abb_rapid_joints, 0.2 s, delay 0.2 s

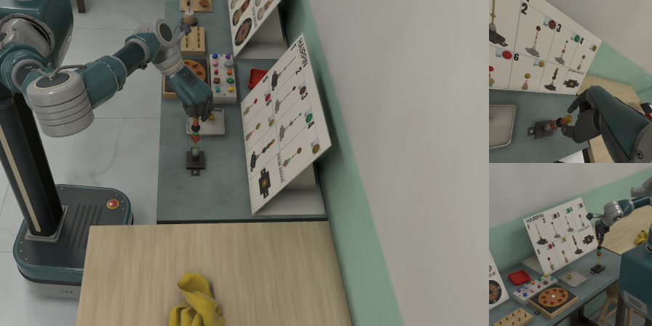R joints 123 51 -114 129 -110 86 -76, 477 -160 178, 1 2 -100, 89 -45 0, 14, tips 14 26 125, 15 67 126, 7 44 67, -10 42 60, -22 40 55. Torso joints 659. Base. Camera 560 -1099 1069, 4 66 -75, 100 4 8
MoveAbsJ [122.9,51.3,-114.3,129.0,-110.0,86.1,-76.1], vmax, fine, tool0;
g_MoveTo 14.2;
Set_thumb [13.8,26.3,124.8];
Set_index [14.7,66.7,125.6];
Set_middle [6.8,44.2,67.0];
Set_ring [-9.9,41.6,59.8];
Set_little [-21.7,39.5,54.6];
Set_torso [659.2];
Set_base [0.0,0.0,0.0];

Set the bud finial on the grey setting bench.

MoveAbsJ [122.8,33.8,-118.2,113.0,-86.9,104.5,-30.4], vmax, fine, tool0;
g_MoveTo 13.5;
Set_thumb [14.5,26.7,124.8];
Set_index [14.6,66.4,125.6];
Set_middle [6.6,43.7,73.7];
Set_ring [-9.9,40.2,65.0];
Set_little [-21.6,39.7,56.4];
Set_base [-0.1,0.0,0.0];
